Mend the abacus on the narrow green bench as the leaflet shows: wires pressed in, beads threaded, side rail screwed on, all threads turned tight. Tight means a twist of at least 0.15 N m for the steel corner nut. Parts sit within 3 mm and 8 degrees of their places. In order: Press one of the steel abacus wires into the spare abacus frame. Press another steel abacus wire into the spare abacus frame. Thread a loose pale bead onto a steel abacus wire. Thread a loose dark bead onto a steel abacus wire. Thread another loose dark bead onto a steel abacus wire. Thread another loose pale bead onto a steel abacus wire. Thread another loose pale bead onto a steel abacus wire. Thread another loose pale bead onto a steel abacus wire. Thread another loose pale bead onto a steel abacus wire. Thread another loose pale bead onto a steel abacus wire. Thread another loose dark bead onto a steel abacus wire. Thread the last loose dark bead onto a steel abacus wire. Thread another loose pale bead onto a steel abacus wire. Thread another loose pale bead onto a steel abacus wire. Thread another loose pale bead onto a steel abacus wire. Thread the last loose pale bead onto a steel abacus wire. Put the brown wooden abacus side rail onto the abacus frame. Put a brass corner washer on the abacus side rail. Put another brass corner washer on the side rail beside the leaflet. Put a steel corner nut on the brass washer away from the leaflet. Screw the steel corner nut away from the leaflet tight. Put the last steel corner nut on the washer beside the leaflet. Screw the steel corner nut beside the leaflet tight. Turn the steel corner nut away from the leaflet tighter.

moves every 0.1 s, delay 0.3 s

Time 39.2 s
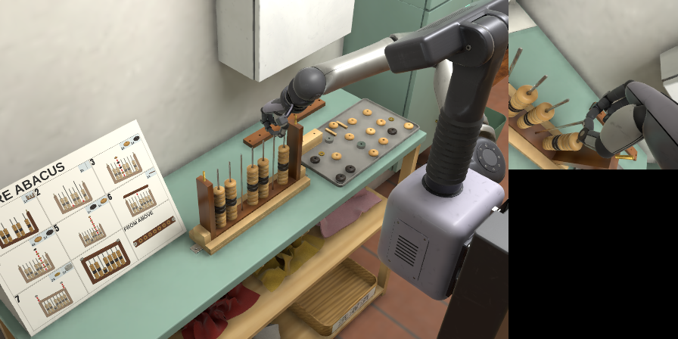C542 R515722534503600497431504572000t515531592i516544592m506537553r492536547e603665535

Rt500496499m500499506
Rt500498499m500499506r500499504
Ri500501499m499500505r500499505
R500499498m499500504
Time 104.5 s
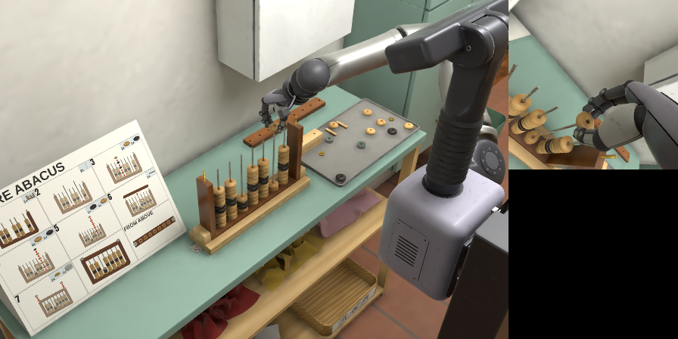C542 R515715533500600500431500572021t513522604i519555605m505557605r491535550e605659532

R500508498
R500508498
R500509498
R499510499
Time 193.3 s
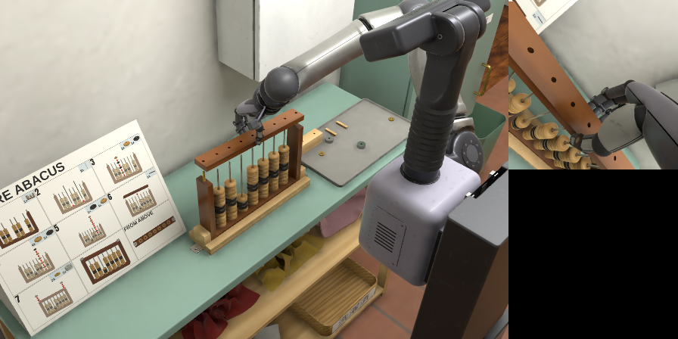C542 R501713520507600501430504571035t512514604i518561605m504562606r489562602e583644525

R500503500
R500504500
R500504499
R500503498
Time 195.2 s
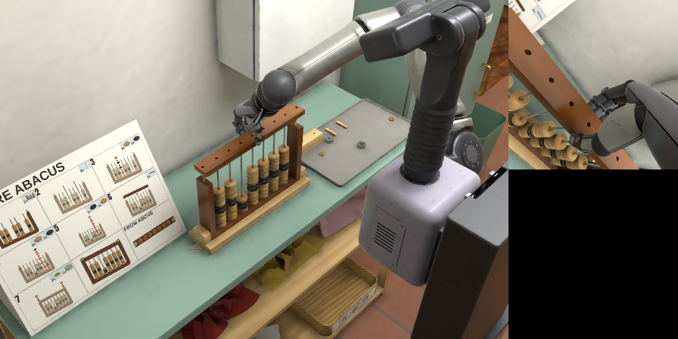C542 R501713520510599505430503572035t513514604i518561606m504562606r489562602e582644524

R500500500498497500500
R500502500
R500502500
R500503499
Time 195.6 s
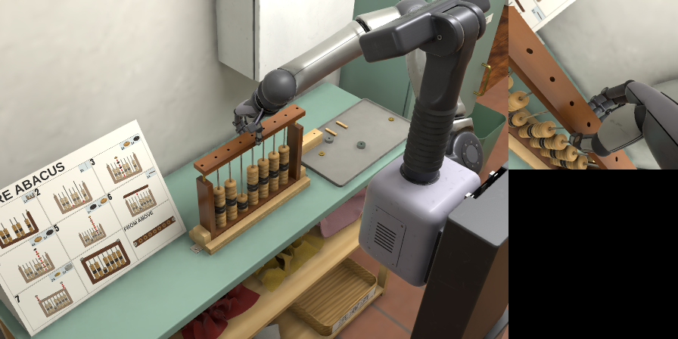C542 R501713520510599505430503571035t514514604i518561606m504562606r489562602e582644525

R500503498
R500503498
R500503499
hold
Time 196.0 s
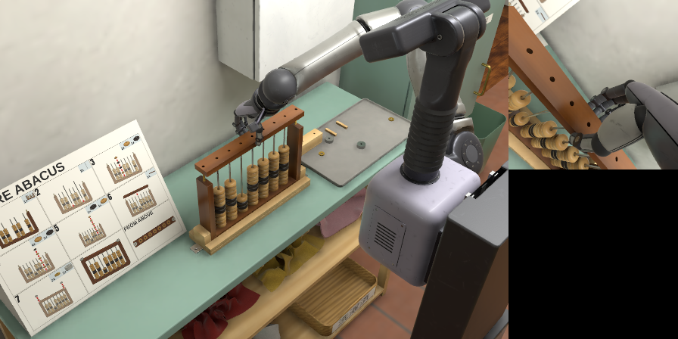C542 R501714520509599504429504570035t514514604i518561606m504562606r489562602e582645525

hold
Rt500517497m499494498
hold
hold
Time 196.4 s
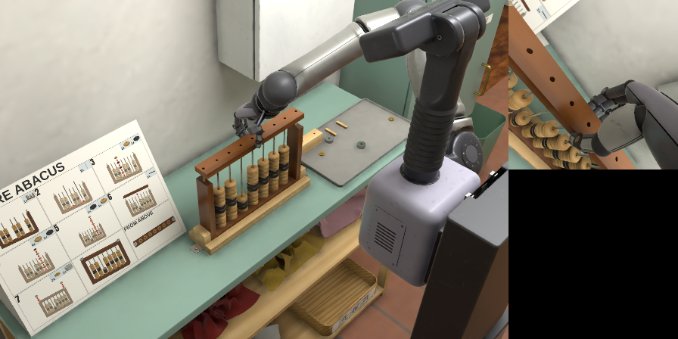C542 R501715520509599504429504570035t514514604i518561606m504562606r489562602e582645525

R500501499
R500503499
R500505499
R500505499
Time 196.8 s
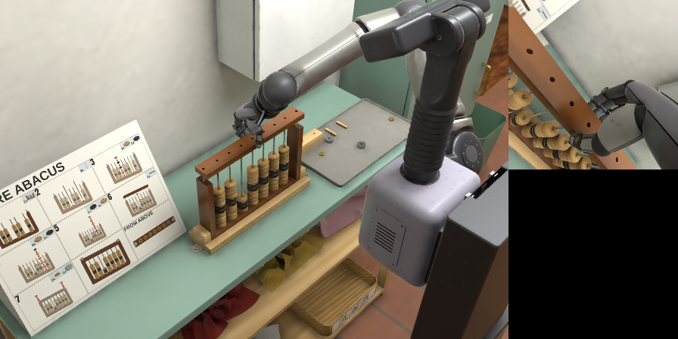C542 R501715520509599504429504570035t513514604i518561606m503561605r489561602e582645525

R500505499t499518497
R500504499
R500503499
R500503499
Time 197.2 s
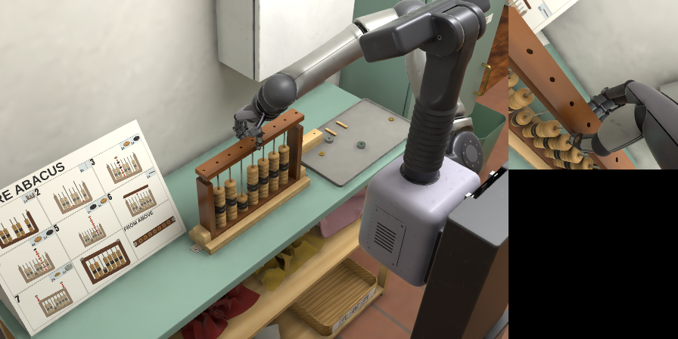C542 R501717520509599504429504570035t513514604i518561606m503561605r489561602e581645525

R500504499
R500505499
R500505499t499516497i499491498m501495499
R500505499
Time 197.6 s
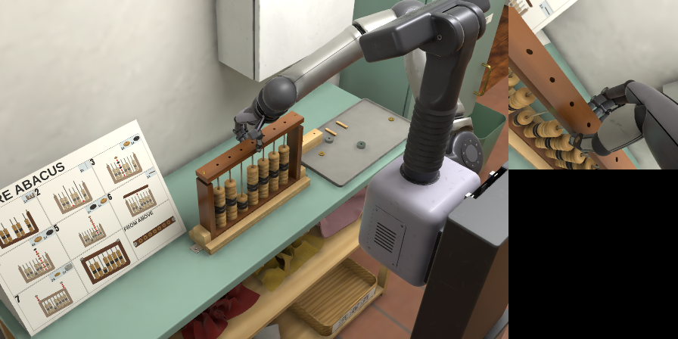C542 R501718520509599504429504570035t513514605i518561606m503561605r489562602e581645525

R500504499
R500503499
hold
hold
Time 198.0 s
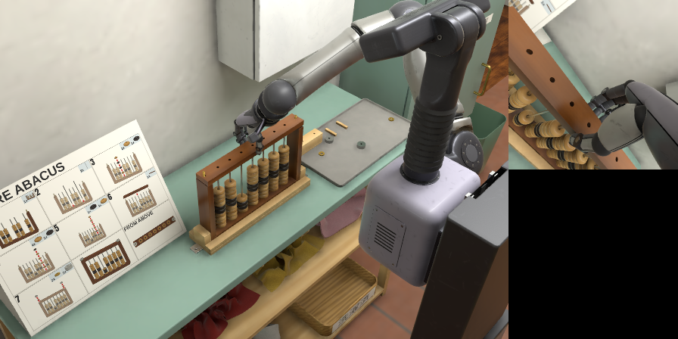C542 R501720520509599504429504570035t513514605i517561605m504562605r489562602e580646525

hold
Rt500512498i500493499m500497499
R500500499t500504500i500498500m500499500r500499500
Rt500499500i500501500m500501500r500501500
Rt500498500i500502500m500502500r500502500
Rt500497500i500503500m500503500r500504500
Rt500496500i500504500m500504500r500505500
Rt500494500i500508500m500508500r500508500
Rt500496500r500507500
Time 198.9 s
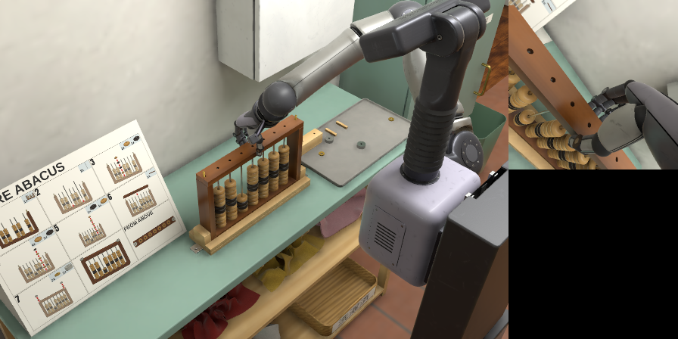C542 R501721520509599504429504570040t513511605i517564606m504564606r489564602e580646525

Rt500498500
Rm499502500
R500499499
R500494499e503500502
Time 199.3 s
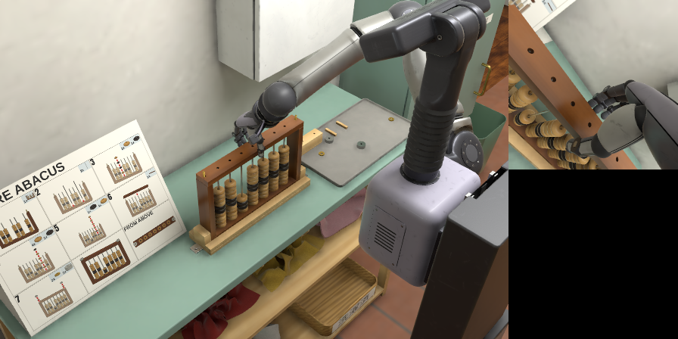C542 R501721520509599504429504570052t513506605i517571606m504571606r489572602e580646525

R500487499e505499502
R500476499500500501500e509496500
R501468500e513493498
R504467501499500503500e518493500
R509473504498500504500e522496504
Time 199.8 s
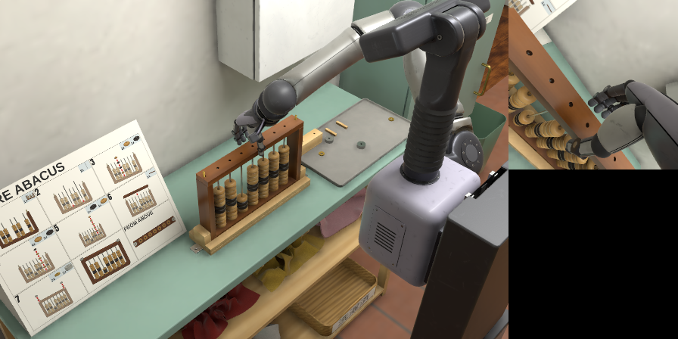C542 R501718520509599504429504570053t513506605i517572606m503572606r489572602e581645526

R518484509498500505500e530500509
R525492513498500505500e536504512
R525497513498500504500
R519499510499500503500
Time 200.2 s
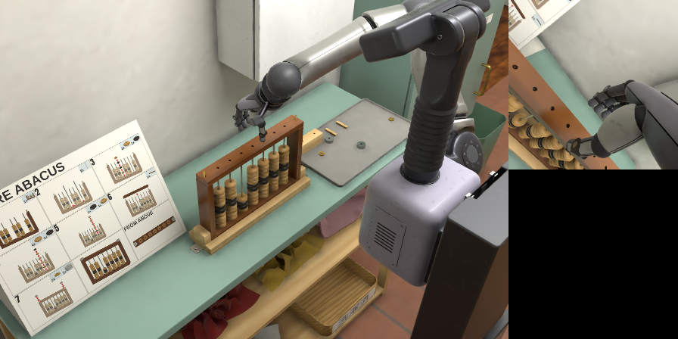C542 R503708521506600502428502570053t513506605i517572606m503572606r489572602e589644527

R510499506499500502500
hold
hold
hold
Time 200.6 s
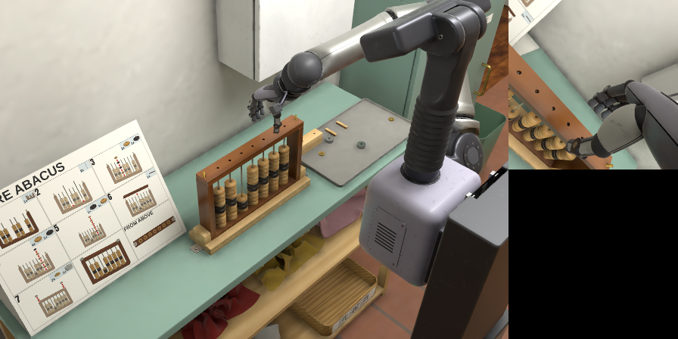C542 R511707525500600501428500570053t513506605i517572606m503572606r489572602e599645530

hold
Rt500499500i500503500m500496498r500499500
Rt500493500i498508500m500484491r501487496
Rt500487499i496514499m501468475r501468482
Rt500485499i496514498m502470463r502465465
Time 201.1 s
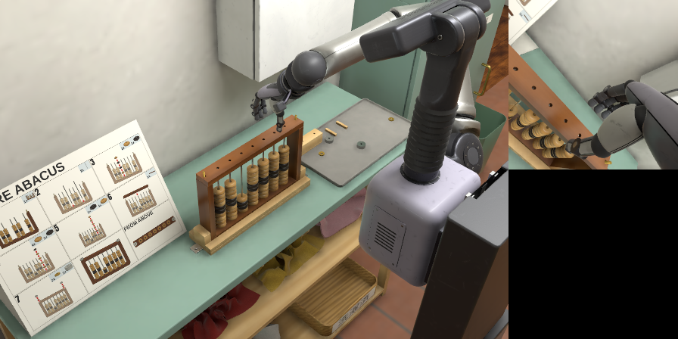C542 R511707526500600500428500570053t513506605i517572606m503571605r489572602e600646530

Rt500489498m502482467r503475462
Rt500494499m501495481r502491473
Rm500499493
Rr500499495
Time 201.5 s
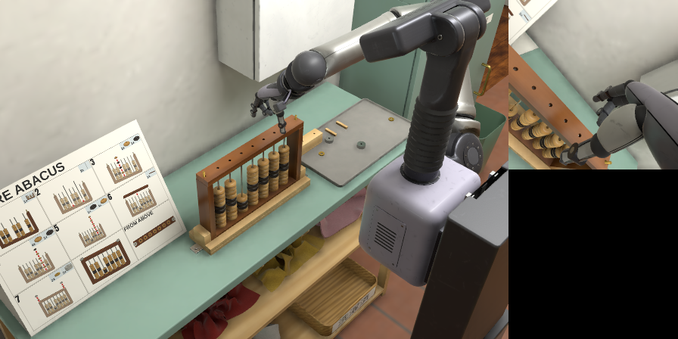C542 R511707526500600500428500570059t512491604i513587604m505537570r491535570e600646530

Rm500500499r500500496
hold
Rr500501498
B496499500
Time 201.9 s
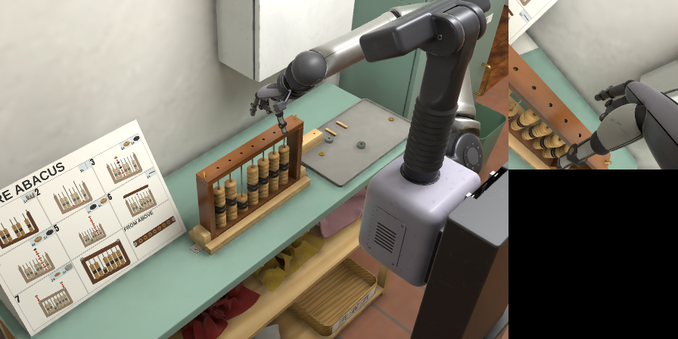C542 R511707526500600500428500570060t512489603i513588604m505537563r492533557e600646530

B487497502
R501499498 B479495503
B480495503
hold
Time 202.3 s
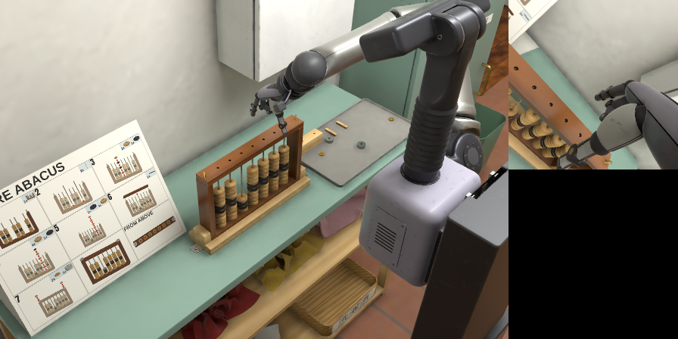C542 R512707525500600500428500570061t512489603i513588604m505537563r492534555e601646529

hold
hold
hold
hold
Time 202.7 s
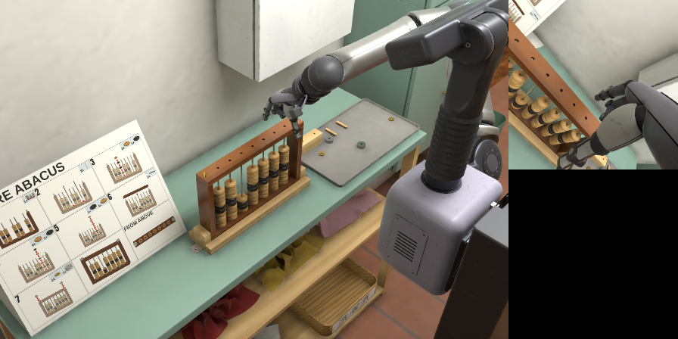C542 R518706520499600500428499569061t512489603i513588604m505537563r492534555e605646526

hold
hold
hold
hold
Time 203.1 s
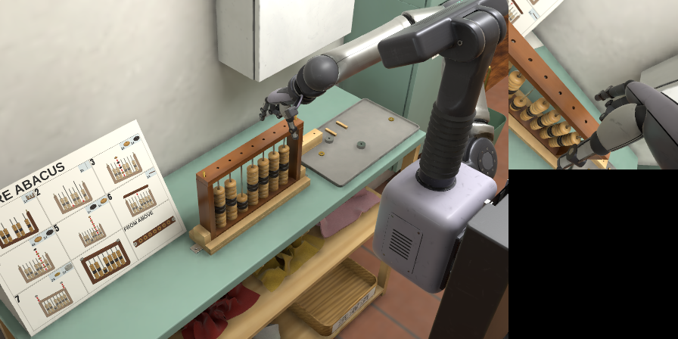C542 R517707521500600500428500569061t512489603i513588604m505537563r492534555e605646526

hold
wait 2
R500500502500498500500t500508501i499491499
R502501505500496500500t500511498i499483490
R505504511500492500500t500512495i500484488
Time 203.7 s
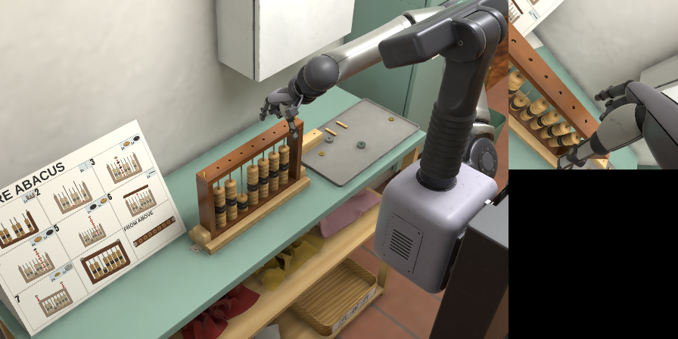C542 R517707521500600500428500569061t512489603i513588604m505537563r492534555e605646526

R507506517500488500500t500512488i501489488
R509507524500484500500t500510488i501490495
R511508529500481500500t501511491i501489498
R512509532500479500500t501511496i501495500
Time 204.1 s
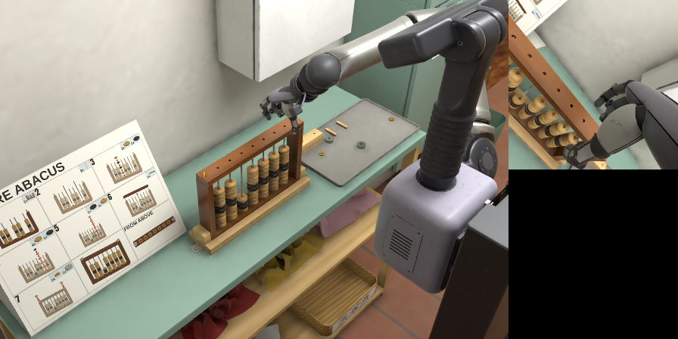C542 R519708525500600500422500563037t513504599i513570593m505537563r492534555e609648529

R512510533500478500500t501510499i501495500
R512510534501478500500t500504500
R513511533501478500500
R513512532501478500500
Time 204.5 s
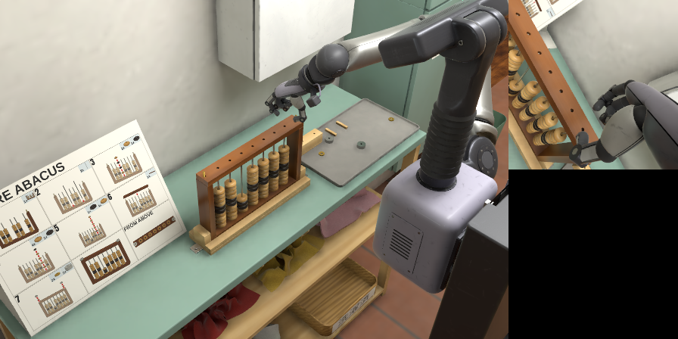C542 R523711536500600499409500542020t514516591i514561591m505537563r492534555e618658535

R513514531500478500500t501502500
R513516530500478500500t500501499i500498499m500500499
R513519528500478500500t501506498i501493497m500500498r500500498
R514522526501478500500t500500499i500499500m500499500r499500500
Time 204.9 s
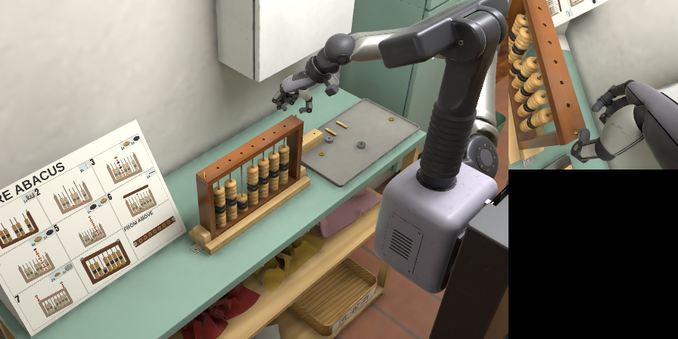C542 R528716548500600500401500516017t514518591i514558591m505537563r492534555e625668539

R514525523501477500500t500501500i499502501m500500501r500500501
R514527520501477500500t500499501i499504502m500500501
R513528518500477500500
R513530515500478500500e494520506
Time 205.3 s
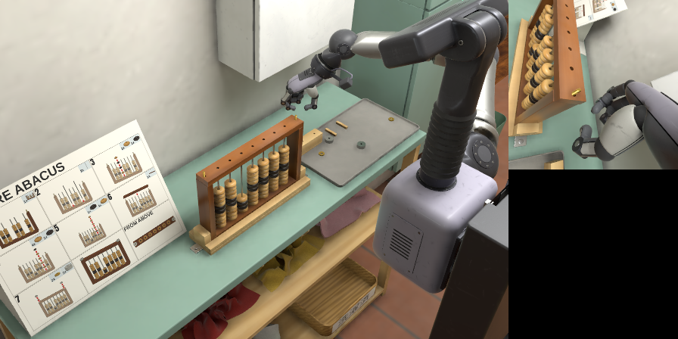C542 R533725559500600500401500485013t514521590i514557591m505536562r492534555e626676541

R513532513500478500500
R513533511501478500500
R512533511501478500500
R512533510501478500500
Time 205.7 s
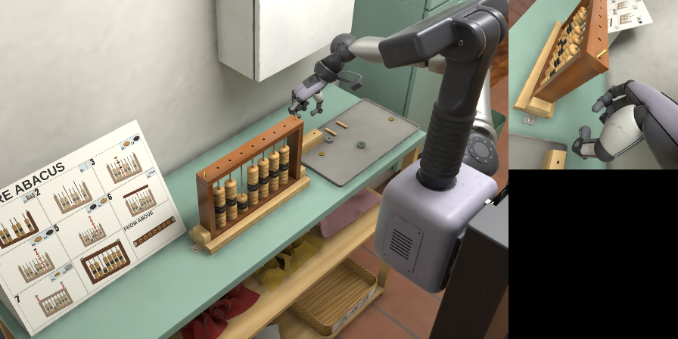C542 R538734564500600499408500462014t514520590i514558592m505537562r492534556e624682544

R512533510500478500500
R513533510500478500500
R512532510501478500500
R512532510501478500500
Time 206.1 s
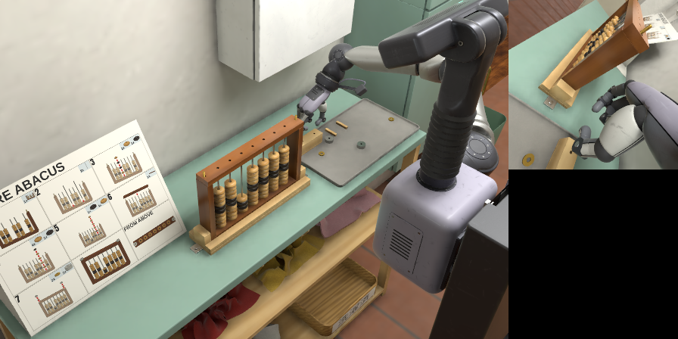C542 R542746568500600499421500438014t514520590i514558592m505537562r492534556e619688545

R512532510501478500500
R511529509500480500500
R509524507500484500500
R506516505500488500500
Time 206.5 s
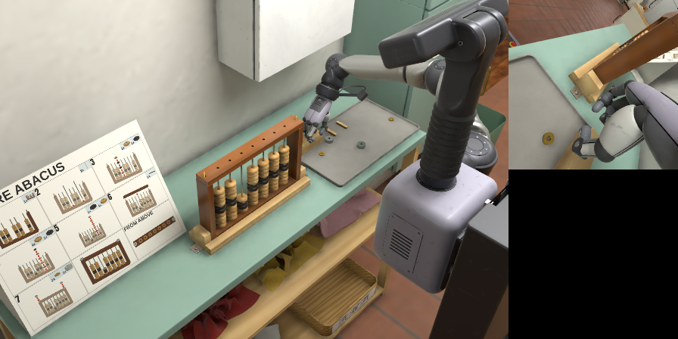C542 R547758572500600500441500419014t514520590i514558592m505537562r492534556e611693547

R504510502501492500500
R502505501
hold
hold
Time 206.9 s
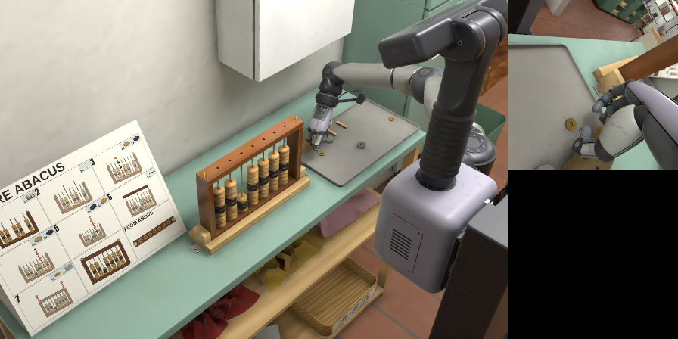C542 R549766574499600499455499410014t514520590i514558592m505537562r492534556e605698547

hold
R501503498
R501507498
R502512498
R501514498
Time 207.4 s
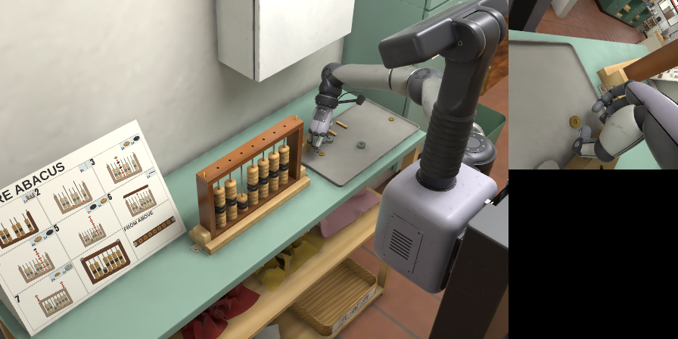C542 R550766574500600500456500410014t514520590i514558592m505537562r492534556e605698547

R500513498
R500510499
R500506499
hold
